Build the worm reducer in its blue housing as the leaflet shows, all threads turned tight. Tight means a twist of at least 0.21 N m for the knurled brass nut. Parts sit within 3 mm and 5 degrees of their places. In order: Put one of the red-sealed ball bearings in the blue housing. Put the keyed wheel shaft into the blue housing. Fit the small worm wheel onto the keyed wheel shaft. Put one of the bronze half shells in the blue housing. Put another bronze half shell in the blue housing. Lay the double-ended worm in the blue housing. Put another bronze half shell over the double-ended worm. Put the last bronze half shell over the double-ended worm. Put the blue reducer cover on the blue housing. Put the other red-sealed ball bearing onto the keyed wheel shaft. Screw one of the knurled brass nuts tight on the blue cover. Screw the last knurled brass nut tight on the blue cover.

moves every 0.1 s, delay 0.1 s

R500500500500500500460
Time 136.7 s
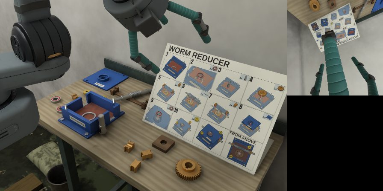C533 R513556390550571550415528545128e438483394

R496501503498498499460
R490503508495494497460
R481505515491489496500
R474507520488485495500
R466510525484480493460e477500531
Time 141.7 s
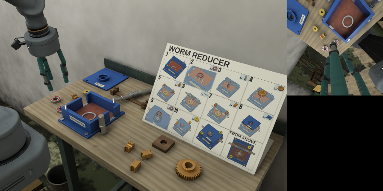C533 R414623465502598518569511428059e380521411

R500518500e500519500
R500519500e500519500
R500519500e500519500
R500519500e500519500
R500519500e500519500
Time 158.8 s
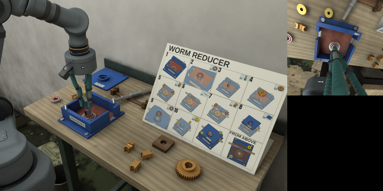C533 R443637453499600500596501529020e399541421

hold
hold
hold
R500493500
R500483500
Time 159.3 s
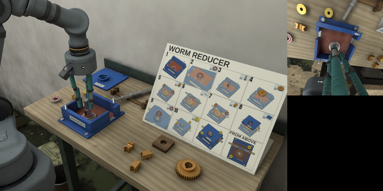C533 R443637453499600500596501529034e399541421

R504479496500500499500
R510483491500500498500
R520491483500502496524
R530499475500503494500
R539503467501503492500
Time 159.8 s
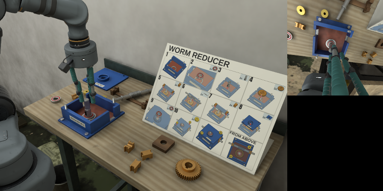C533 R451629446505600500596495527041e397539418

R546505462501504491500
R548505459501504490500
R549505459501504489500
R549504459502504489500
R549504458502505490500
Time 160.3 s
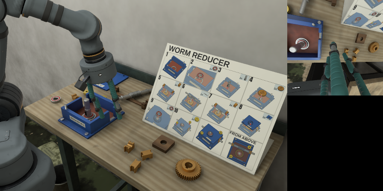C533 R473632427521598502596479520058e404539415

R550505458502505489500
R550505458502504489500
R549504458502504489500e528508487
R550504458502504489500
R546504461502504489500
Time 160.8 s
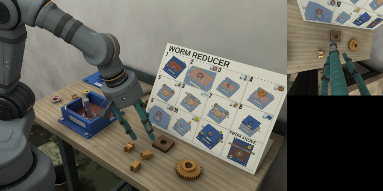C533 R500634404539592504591461511058e420542410

R543503465502503490500
R535502472502503492500
R525502479502502494500
R515501488501501496500
hold
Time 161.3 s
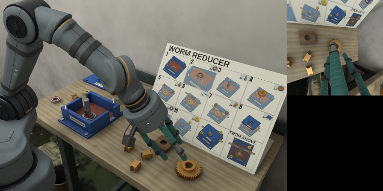C533 R518636387551586505586449505058e431547402

hold
hold
hold
R504505502499499506500
R508509503498498513500
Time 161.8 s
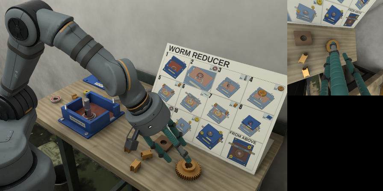C533 R519636387551586505586449506058e433547403

R513513502497498519500
R513515501496497522500
R512515501496496523500
R511515501497497522500
R509516501498498517500
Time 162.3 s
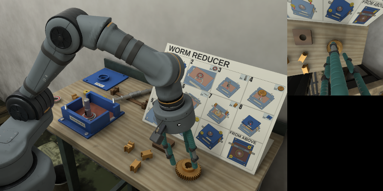C533 R526644388511599501599489513058e462556402

R506516502499498512470
R502509502
R500503501500499501500
hold
hold
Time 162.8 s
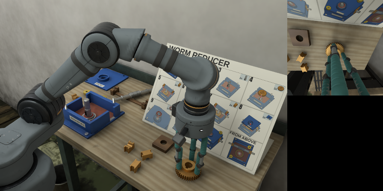C533 R527648389500600500599500515040e471560401

hold
hold
hold
hold
hold
R497490503501500499500
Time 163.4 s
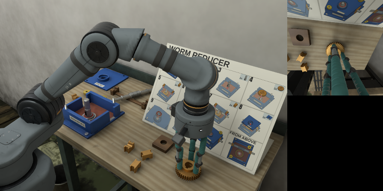C533 R527648389500600500599500515039e471560401

R492480507501501498500
R480477515502501496500
R468479525504501494500
R457480533505501492500
R451480538505501491500
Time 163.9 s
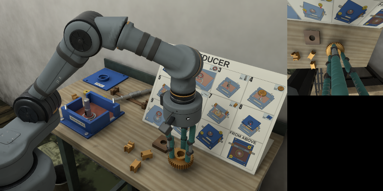C533 R517640397508600505599491514039e451550406

R449480539504501492500
R449481539504501494500
R449482539503501497500
R448483539502501499500
R448483539501501501500
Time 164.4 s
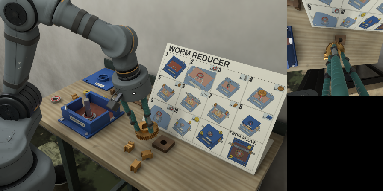C533 R490631419522597511597477510039e414540414

R448484539499501504500
R448486539497501507500
R448487539496501509500
R448487539496501510500
R451487537496501510500
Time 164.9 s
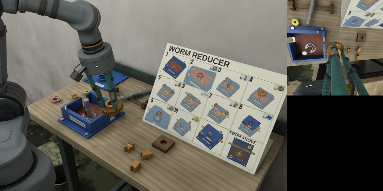C533 R461623440513599506599487508039e397538416

R458490532496501509500
R467495525497501508500
R480504515
R490511507499500503500
R496509503
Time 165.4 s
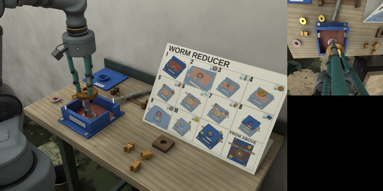C533 R443622453500600500600500507039e397539419

hold
R501498500
hold
hold
hold
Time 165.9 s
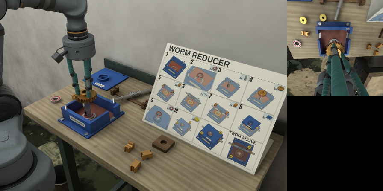C533 R443624454499600500600501507039e397539419

R500499499
R500500499
R500503499501499500500
R499507499
R499512499500500500500
R500516500
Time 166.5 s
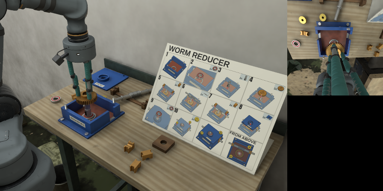C533 R443627453499600501600501508039e397539419

R500518500
R500517500
R500513499
R500509500
R500506500
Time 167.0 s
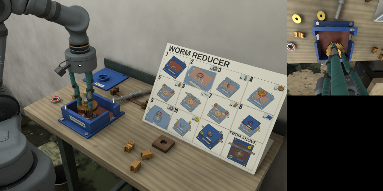C533 R443637453499600500600501508039e400540421

R500507500e499504502
R500507500
R500507499500500499500
R500506500
R500505500
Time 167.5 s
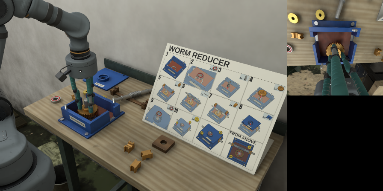C533 R443641453499600500600501508039e400541423

hold
hold
R500501500500500500513
hold
hold
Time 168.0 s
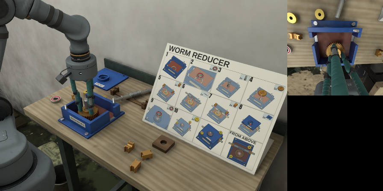C533 R443643454500600500600500508040e401541423

hold
hold
hold
R500498500
R500487500
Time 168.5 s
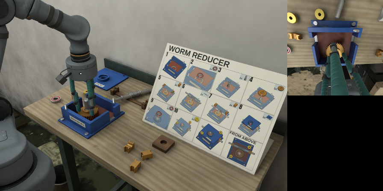C533 R443642454499600500600501508052e401541423

R500475500
R499466501501501500500
R497464505503502499500
R492472514508505498500
R487482523513508497494
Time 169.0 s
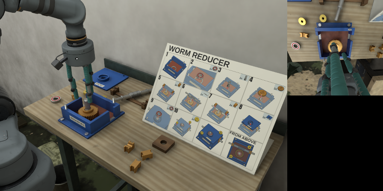C533 R441627456502600506600498504052e394539418

R482493531517511497500
R478501535518512499500
R476506538512513504500
R475509539504514510500
R476513538496513515500
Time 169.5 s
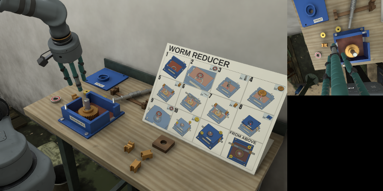C533 R430627475503596527598503480046e388539416

R478515532491511516500
R484521522492507513500
R490527513496504508500
R495527505499502504500
R498523501
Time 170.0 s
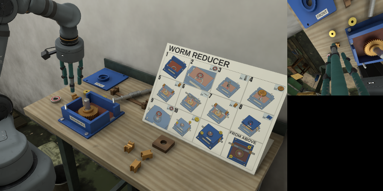C533 R422639486486598517593518467046e399544431

R500514500
hold
hold
hold
R500509499
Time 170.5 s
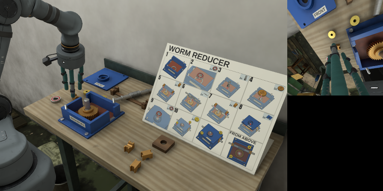C533 R422643486486598517593519467046e399544432

R500518499
R500521500
R500517500
R500510499
hold
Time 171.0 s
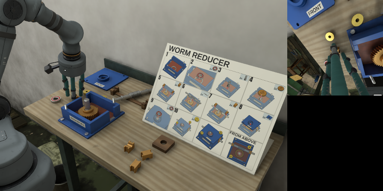C533 R422651486486598517593519467046e401546435

hold
R500500500499500500472
hold
hold
hold
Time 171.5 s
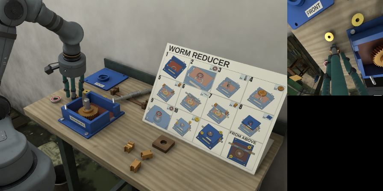C533 R422651486486598516593519467034e402546435

hold
hold
hold
hold
hold
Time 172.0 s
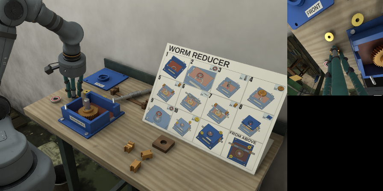C533 R422651486486598516593519467029e402546435

hold
R501488500500501500500
R502476499500505500500
R504471496499514500500
R506472493497523499500
R509478491497530499500
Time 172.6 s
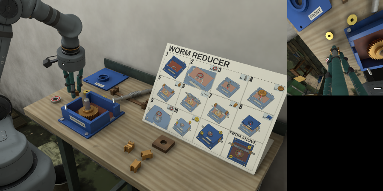C533 R424641484489598517587518454029e398543429

R510485490497535499500
R511491490498537499500
R511494490499538499500
R510496489500537499500
R510495490501536499500
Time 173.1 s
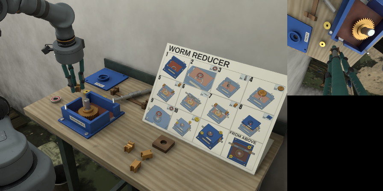C533 R429635479502599517539515409029e392541423

R510496491502534499500
R508499492502529499500
R506503494502521499500
R504506496501513499500
R502505498501506500500
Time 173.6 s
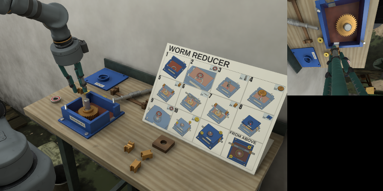C533 R434635475513598516488518402029e389540420

hold
R500500500500500500500
hold
hold
R499500501500500499500
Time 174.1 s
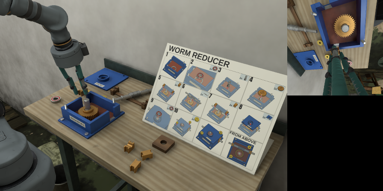C533 R434636474513598517486518403029e389540420

R499501501
R499503500
R500505500
R500506500
R500506500
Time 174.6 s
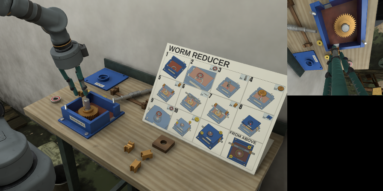C533 R434638475514598517487518403029e389541421

R500510500e499504501
R500515500
R500517499
R500517500
R500515500
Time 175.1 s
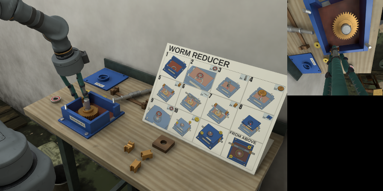C533 R434646475514598517487518403029e391543423

R500511500
R500506499
R500502500501500500500
hold
hold
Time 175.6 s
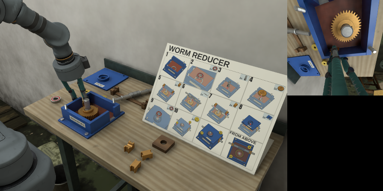C533 R434649475514598517487519403029e392544424

R500501500500500500510
R500501500500500500508
hold
hold
R500497500
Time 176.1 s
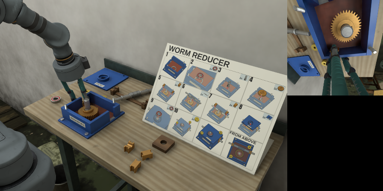C533 R434649475514598517487519403037e392544424

R500486500
R500473500
R503459497500501500500
R506452492500503501500
R515458481500508502500
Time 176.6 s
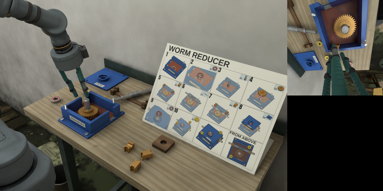C533 R435632473514597518485520403037e388540418

R524471469500513503509
R534487458500517505500
R540498450500521505500
R543506446500523505500
R543509445501523505500
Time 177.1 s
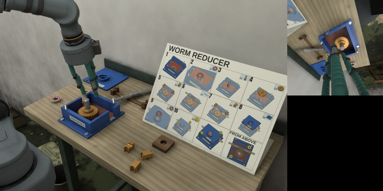C533 R455626447512598515449519416046e392539414

R543511445502523504500
R543512446503522503500
R542512447503522503500e536505494
R541513449504521503500e539508489
R534516456503518502500
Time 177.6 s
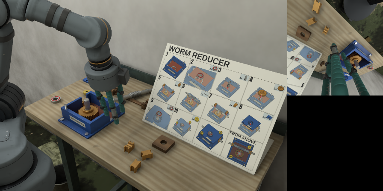C533 R475632421511598517421519442046e411541412

R528518466502515501500
R517521480501510501500
R508522490
R502515497500501499500
hold
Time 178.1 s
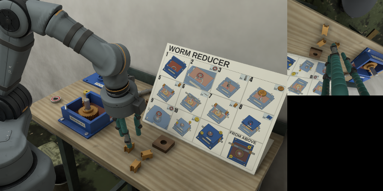C533 R483642411511598519413519455046e423544408

hold
hold
R500510501
R500519501500501500500
R500521500
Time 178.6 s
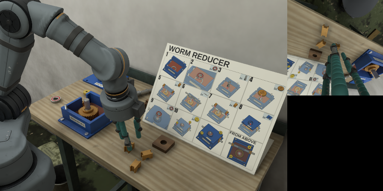C533 R483646411512598518412519456046e424545408

R500517500
R500510500
hold
hold
R500500500500500500472
